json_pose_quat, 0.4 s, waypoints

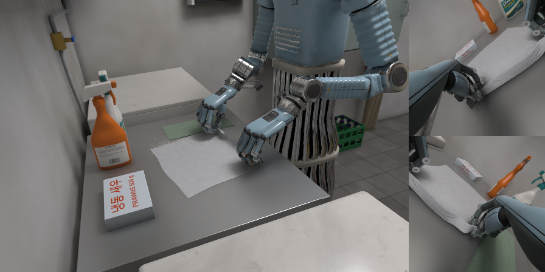R 415 49 27, 0 0 -100, 96 27 0, 0, tips 16 78 127, 26 94 127, 6 94 127, -11 91 123, -28 93 106. L 376 271 26, 0 0 -100, -100 -6 0, 0, tips 16 -78 127, 26 -92 127, 6 -94 127, -11 -91 122, -27 -93 106. Camera 708 889 479, -25 -84 -47, -94 33 -8
{"right": {"position": [0.415, 0.049, 0.027], "rotation": [0.000, -0.604, -0.797, -0.001], "gripper": 0.000, "thumb": [0.016, 0.078, 0.127], "index": [0.026, 0.094, 0.127], "middle": [0.006, 0.094, 0.127], "ring": [-0.011, 0.091, 0.123], "little": [-0.028, 0.093, 0.106]}, "left": {"position": [0.376, 0.271, 0.026], "rotation": [0.000, -0.728, 0.686, -0.001], "gripper": 0.000, "thumb": [0.016, -0.078, 0.127], "index": [0.026, -0.092, 0.127], "middle": [0.006, -0.094, 0.127], "ring": [-0.011, -0.091, 0.122], "little": [-0.027, -0.093, 0.106]}}

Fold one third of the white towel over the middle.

{"right": {"position": [0.443, 0.054, 0.057], "rotation": [0.000, -0.604, -0.797, -0.004], "thumb": [0.018, 0.095, 0.120], "index": [0.023, 0.085, 0.124], "middle": [0.006, 0.088, 0.126]}, "left": {"position": [0.404, 0.276, 0.057], "rotation": [0.002, -0.725, 0.689, -0.002], "thumb": [0.018, -0.096, 0.119], "index": [0.023, -0.083, 0.124], "middle": [0.006, -0.087, 0.125]}}
